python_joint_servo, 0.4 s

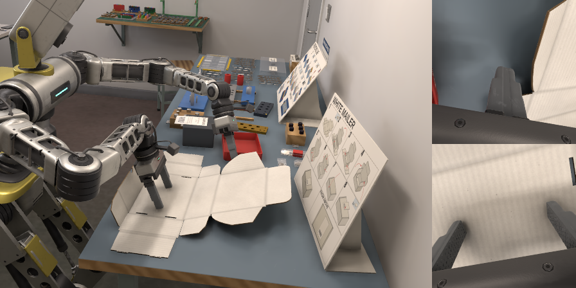R joints 80 31 -89 118 60 -89 87, 421 -73 17, 36 0 -93, 0 -100 0, 100. L joints 81 38 -81 79 90 -60 32, 598 134 60, 34 -43 -84, -18 -90 39, 0. Torso joints 356. Base. Camera 654 -1108 677, -8 90 -43, 99 12 7
right.servo_j([1.401, 0.545, -1.561, 2.055, 1.043, -1.547, 1.514])
right.gripper.move(0.100)
left.servo_j([1.418, 0.668, -1.414, 1.370, 1.569, -1.040, 0.551])
left.gripper.move(0.000)
torso.move(0.356)
base.move(0.000, 0.000, 0.000)

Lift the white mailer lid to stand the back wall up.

right.servo_j([1.381, 0.543, -1.576, 2.036, 1.034, -1.527, 1.516])
left.servo_j([1.430, 0.594, -1.413, 1.242, 1.631, -1.136, 0.508])
